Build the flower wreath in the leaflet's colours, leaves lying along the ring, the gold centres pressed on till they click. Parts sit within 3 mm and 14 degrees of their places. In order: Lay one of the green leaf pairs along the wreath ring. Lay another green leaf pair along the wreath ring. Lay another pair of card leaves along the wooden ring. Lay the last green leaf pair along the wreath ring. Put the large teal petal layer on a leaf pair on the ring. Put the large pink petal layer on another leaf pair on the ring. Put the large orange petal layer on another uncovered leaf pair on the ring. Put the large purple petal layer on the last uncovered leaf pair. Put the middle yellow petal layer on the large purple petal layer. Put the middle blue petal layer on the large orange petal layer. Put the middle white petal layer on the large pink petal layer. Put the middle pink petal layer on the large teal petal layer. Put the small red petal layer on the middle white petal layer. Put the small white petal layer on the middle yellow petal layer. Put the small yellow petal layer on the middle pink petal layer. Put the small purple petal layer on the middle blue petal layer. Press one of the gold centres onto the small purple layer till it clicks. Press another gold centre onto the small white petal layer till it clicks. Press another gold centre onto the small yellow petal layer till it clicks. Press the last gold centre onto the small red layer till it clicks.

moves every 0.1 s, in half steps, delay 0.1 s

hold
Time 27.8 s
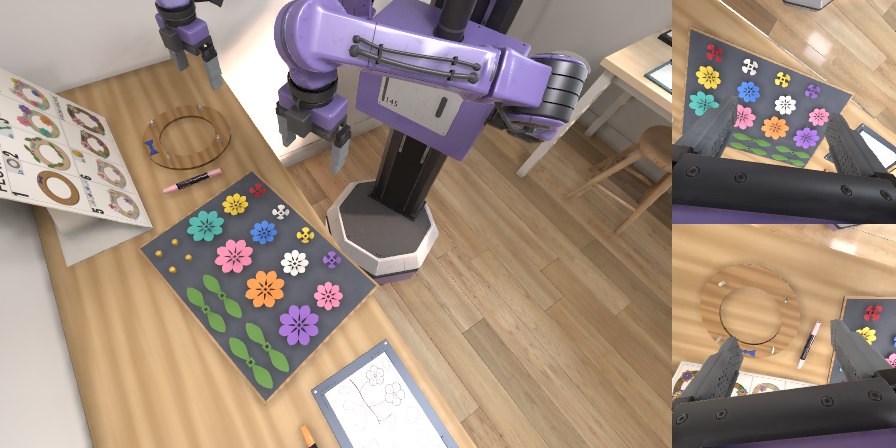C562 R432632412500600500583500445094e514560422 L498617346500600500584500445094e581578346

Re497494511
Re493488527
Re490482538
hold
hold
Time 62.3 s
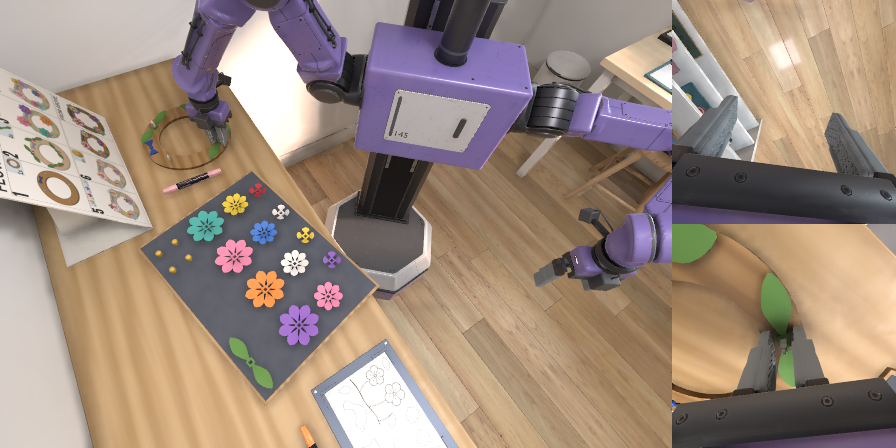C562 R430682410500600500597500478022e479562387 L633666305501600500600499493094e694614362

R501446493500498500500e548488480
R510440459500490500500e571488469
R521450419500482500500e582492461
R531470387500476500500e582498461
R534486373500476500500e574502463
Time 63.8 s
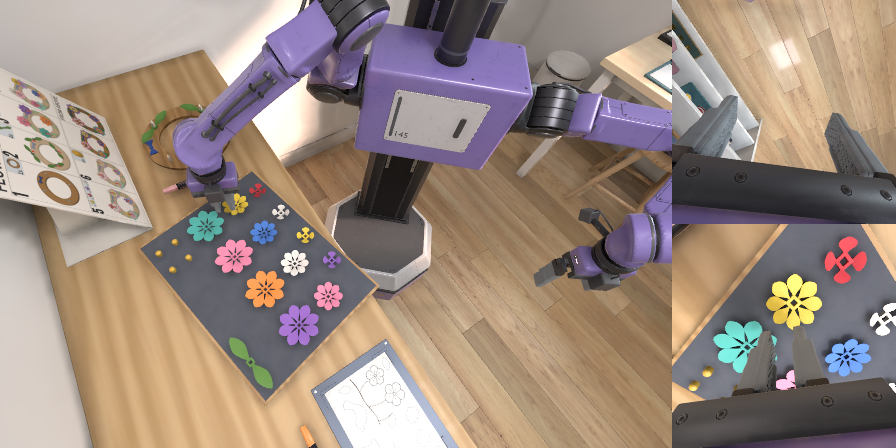C562 R447672348500600501598500521022e510566369 L633665305501600500600499493094e694614362

R536500363499474499500e490516479
R536500363499474499500e479516479
R534500364499474499500e475520475
R534500364497472500500e477526469
R534500364497472500500e483536460
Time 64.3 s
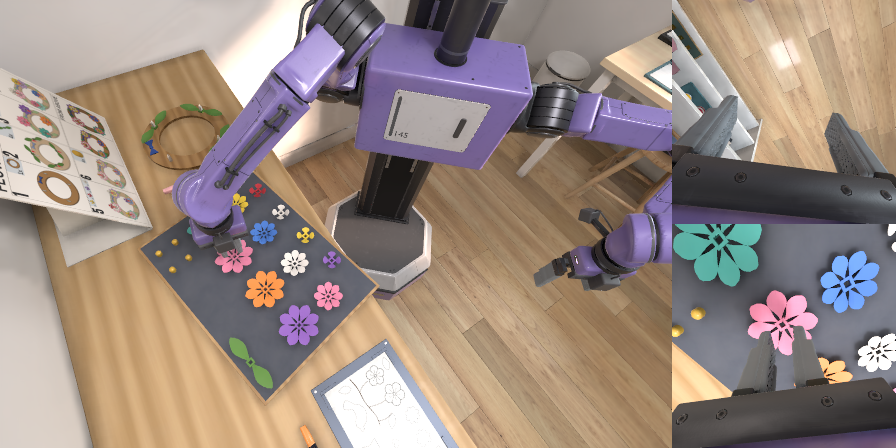C562 R455672320500600501592500539022e509570364 L633666305501600500600499493094e694614362

R534500364497474500500e486544455
R536500363499474499500e485554450
R536500366499474499500
R534500364499474499500
R534502367497474500500
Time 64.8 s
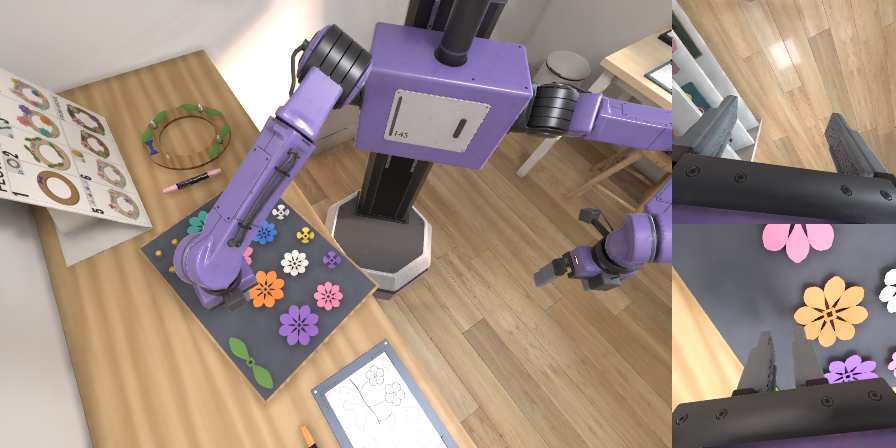C562 R462672292500600501583499556022e506579355 L633666305501600500600499493094e694614362

R533510371497474500500
R530518380497476500500
R521530408497480500500
R513534439497486500500
R504528470
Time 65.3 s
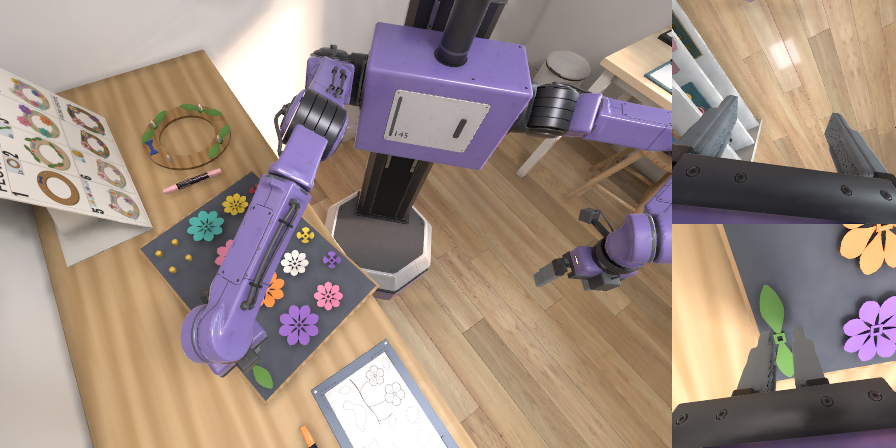C562 R469675268500600501572499570022e499598344 L633666305501600500600499493094e694614362

R501514487
hold
hold
hold
R500516500
R500530500500498500497
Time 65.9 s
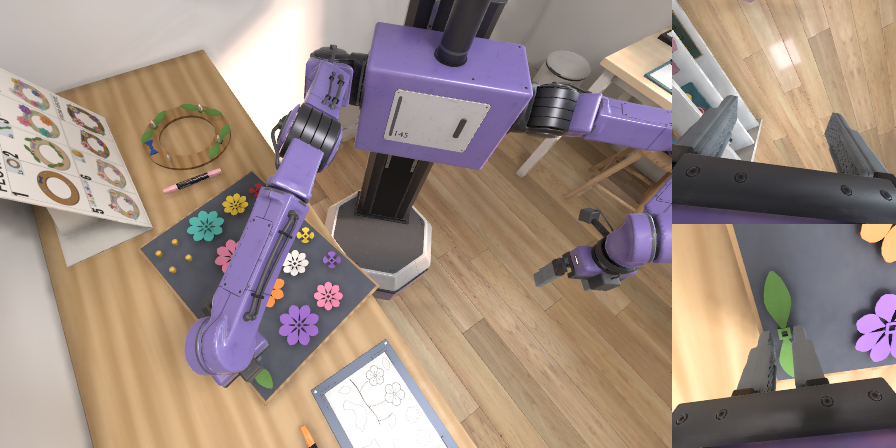C562 R469678266500600500570500571022e497603343 L633666305501600500600499493094e694614362

R501532501
R501520499500498500497
R500508500500500500500
R500502500500500500497
hold
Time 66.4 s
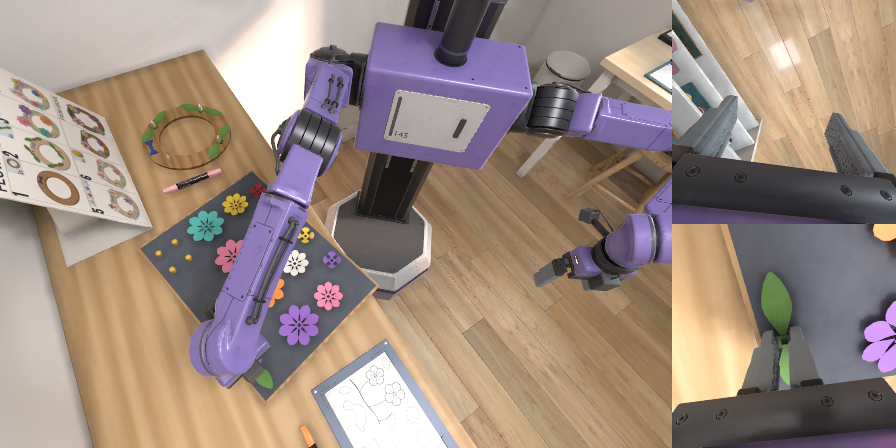C562 R469682266500600500569500572016e497605342 L633666305501600500600499493094e694614362

hold
R499474504500508500500
R493452513500518500500
R483440534500530500500e518440518
R472448557500540500500
